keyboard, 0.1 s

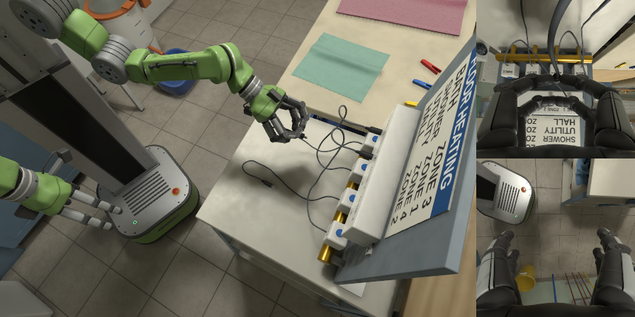R -396 542 175, 17 98 6, 89 -13 -44, 126, tips 18 -74 147, 18 74 147, -18 74 147, -18 -74 147. L 98 567 357, 70 58 -41, 50 0 87, 7, tips 19 13 132, 18 -10 132, -18 -5 129, -18 6 129. Camera 748, -9 89 46, 99 10 0

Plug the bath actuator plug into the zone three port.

L> d4 r16 s17 x7
